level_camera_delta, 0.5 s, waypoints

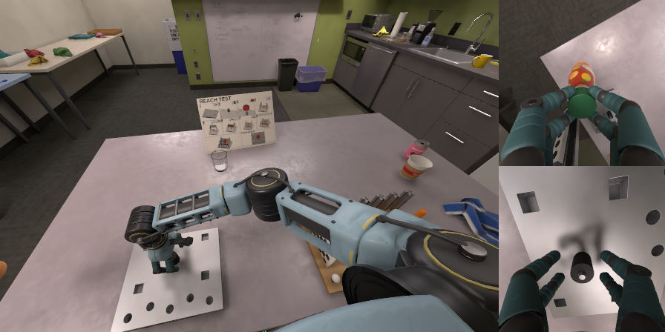R -247 616 201, 0 100 0, 5 0 -100, 56, tips 19 -38 133, 19 35 134, -19 35 133, -19 -35 133. L -610 279 109, 0 100 0, 28 0 96, 16, tips 19 16 130, 19 -16 130, -19 -13 130, -19 12 130. Base. Camera 1425, 0 71 71, 100 0 0

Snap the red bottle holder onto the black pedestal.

R522448509500502500534t499485498i500519498m500518498r500482498 L500498500500500500485t499475487i505536475m506528483r506471482 B500500500
